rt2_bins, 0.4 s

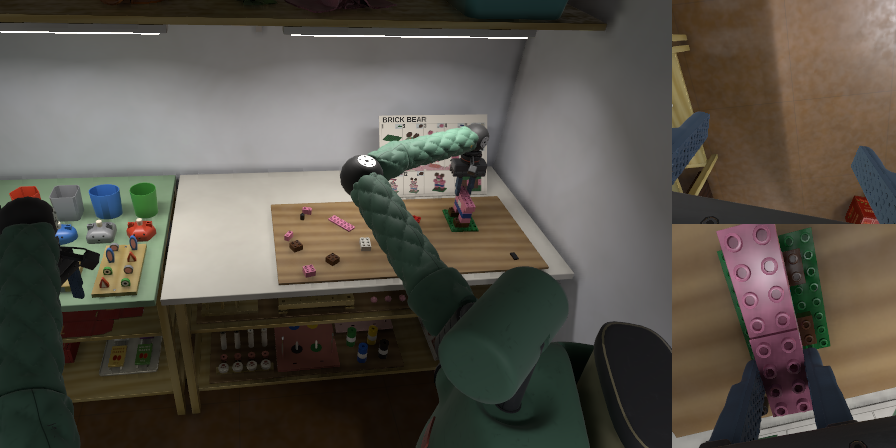R 67 -1068 112, -1 0 -100, 96 27 -1, 30. L 865 -51 326, 0 0 -100, 0 100 0, 110. Base. Camera 268 564 1071, 12 -81 -58, -98 -18 6

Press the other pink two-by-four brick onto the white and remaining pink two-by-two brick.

0 127 129 121 128 129 128 207 128 128 128 128 128 128 0 128 128 128
